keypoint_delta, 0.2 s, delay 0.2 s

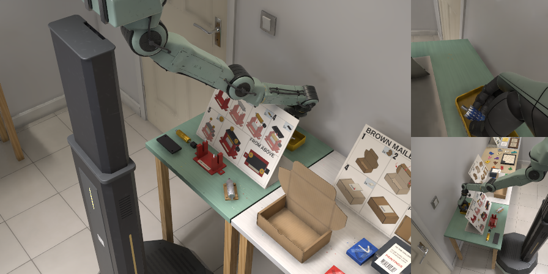R 315 1440 1667, -31 93 -20, 16 26 95, 21, tips 19 35 149, 30 74 149, 8 75 150, -13 52 67. Base. Camera 1479, 0 66 75, 100 0 0

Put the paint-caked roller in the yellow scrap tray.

R500498498500498497501500505t500498499i500502500m500501500r500500500 B500500500
